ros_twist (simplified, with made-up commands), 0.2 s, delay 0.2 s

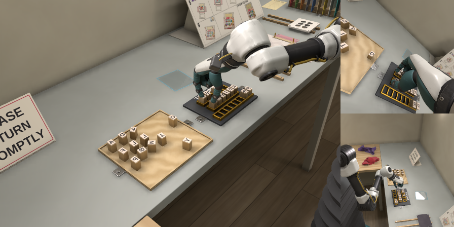R 339 -410 64, -1 0 -100, 38 -92 0, 14, tips 15 27 124, 15 68 125, 7 44 71, -10 39 64, -21 39 59. Base. Camera 737 274 604, -31 -74 -60, -91 41 -3

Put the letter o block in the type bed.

twist: {linear: {x: 0.171, y: 0.013, z: -0.020}, angular: {x: 0.00, y: 0.00, z: 0.00}}
gripper: {position: 0.014}
thumb: {thumb_x: 0.000, thumb_y: 0.000, thumb_z: 0.000}
index: {index_x: 0.000, index_y: 0.000, index_z: 0.000}
middle: {middle_x: 0.002, middle_y: -0.001, middle_z: 0.007}
ring: {ring_x: 0.000, ring_y: 0.005, ring_z: 0.005}
little: {little_x: 0.000, little_y: 0.000, little_z: 0.000}
cmd_vel: {linear: {x: 0.000, y: 0.000}, angular: {z: 0.00}}
